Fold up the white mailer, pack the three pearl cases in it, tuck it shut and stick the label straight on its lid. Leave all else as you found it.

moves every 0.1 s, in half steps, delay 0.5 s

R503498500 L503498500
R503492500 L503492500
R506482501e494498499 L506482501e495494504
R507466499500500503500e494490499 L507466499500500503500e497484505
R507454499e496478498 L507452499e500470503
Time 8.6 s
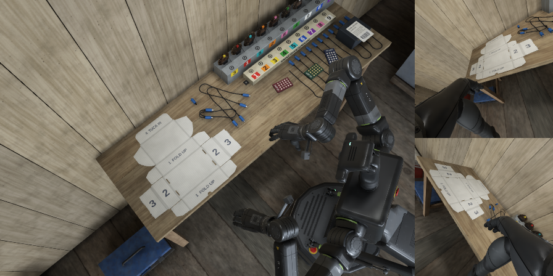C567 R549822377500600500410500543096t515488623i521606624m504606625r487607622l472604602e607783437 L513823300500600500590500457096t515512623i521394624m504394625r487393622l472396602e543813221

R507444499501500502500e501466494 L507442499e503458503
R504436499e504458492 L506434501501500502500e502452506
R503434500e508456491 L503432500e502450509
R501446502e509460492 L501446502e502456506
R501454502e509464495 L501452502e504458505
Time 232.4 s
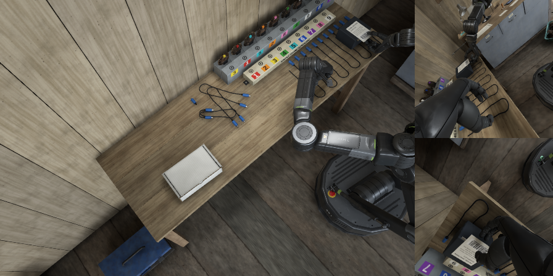C567 R668850528438526574516597480030t515524624i523569625m506570625r490540566l478539559e766803482 L597834457500600500420500440037t515479625i523428625m506427625r490460566l478461560e562790370

Rt500504500i500496500m500495500
Rt500504500i500495500m500494500
Rt500504500i500495500m500494500
Rt500504500i500495500m500494500
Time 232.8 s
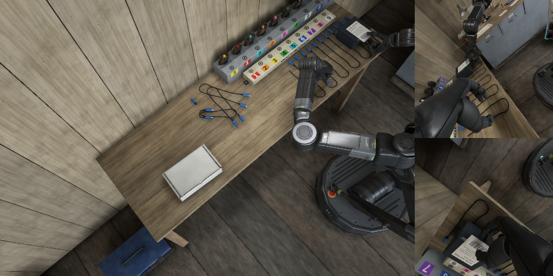C567 R668851528438526574516597480022t515528624i523566625m506565626r490540566l478539559e766803482 L597834458500600500420500440037t515479625i523428625m506427625r490460566l478461560e562790370

Rt500505500i500495500m500494500
Rt500505500i500495500m500494500
Rt500505500i500495500
Rt500505500i500495500
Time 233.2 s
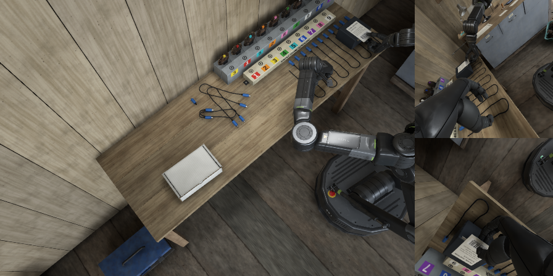C567 R668851528438526574516597480012t515533624i524561625m506559626r490540566l478539559e765803482 L597834458500600500420500440037t515479625i523428625m506427625r490460566l478461560e562790370

Rt500504498i500499499m500497498r500500499
Rt501508497i499498499m500495497r500500497l501501498
R502490499i499499498m499494496
R503476497t501509497i499497499m499493497r500500497l501501497
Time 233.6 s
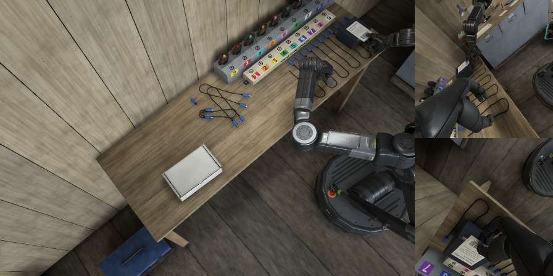C567 R668851528438526574516597480000t515538625i524555626m506552626r490540566l478539559e765803482 L597834458500600500420500440037t515479625i523428625m506427625r490460566l478461560e562790370

R504452486r500500497
R505422471500502500500m500495498r500500497l500500498
R491414448499504498500m500496498r500500497l500500498
R467434424497506497500r500500497l500500498
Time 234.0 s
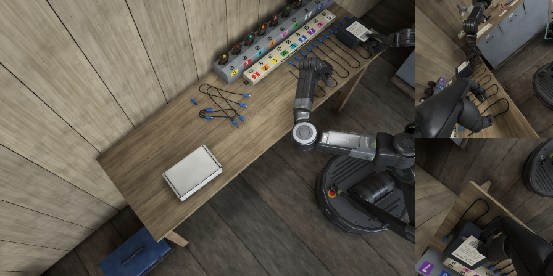C567 R668851528438526574516597480000t515539624i523552625m507552626r490540565l479539558e765803482 L597834458500600500420500440037t515479625i523428625m506427625r490460566l478461560e562790370

R443460407497506497500l500501498
R430476400497508497500t500509497r500501497l500501498
R429484398497508497500
R429484396495508497500l500501498
